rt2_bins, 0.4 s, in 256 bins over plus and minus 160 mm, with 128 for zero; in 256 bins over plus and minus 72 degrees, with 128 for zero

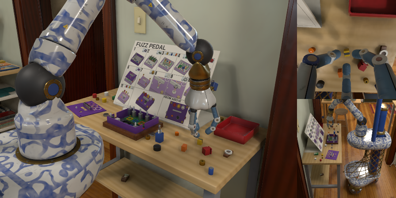R 440 -239 51, 14 -1 -99, -51 -86 -6, 27, tips 0 -22 147, 19 11 147, -19 11 147. Base. Camera -272 -591 432, 74 58 -34, 62 -78 0

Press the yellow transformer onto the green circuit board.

0 129 128 125 128 128 125 205 128 128 128 128 128 128 128 128 128 128 128 128
